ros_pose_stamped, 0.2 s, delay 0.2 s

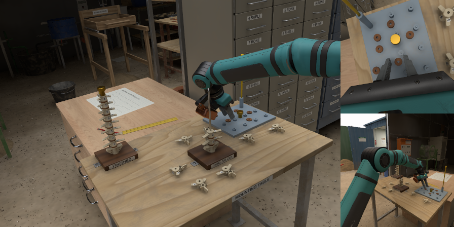R 914 -225 44, -16 -44 -89, -94 35 0, 34. Camera 338 740 605, 62 -66 -43, -76 -65 -10
pose: {position: {x: 0.9138, y: -0.2246, z: 0.0442}, orientation: {x: 0.556, y: -0.796, z: 0.137, w: 0.196}}
gripper: {position: 0.0345}

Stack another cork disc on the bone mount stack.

pose: {position: {x: 0.9140, y: -0.2244, z: 0.0286}, orientation: {x: 0.556, y: -0.796, z: 0.136, w: 0.196}}
